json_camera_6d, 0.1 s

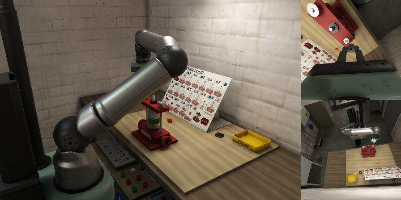R -33 -69 1134, -1 93 38, -100 -4 8, 27. Base. Camera 597, -1 -94 -35
{"arm": {"position": [-0.033, -0.069, 1.134], "rotation": [-0.094, 0.377, -0.921, -0.996, -0.042, 0.084], "gripper": 0.027}, "base": [0.000, 0.000, 0.000]}

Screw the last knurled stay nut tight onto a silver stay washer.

{"arm": {"position": [-0.021, -0.067, 1.123], "rotation": [0.101, 0.354, -0.930, -0.995, 0.043, -0.092], "gripper": 0.000}, "base": [0.000, 0.000, 0.000]}
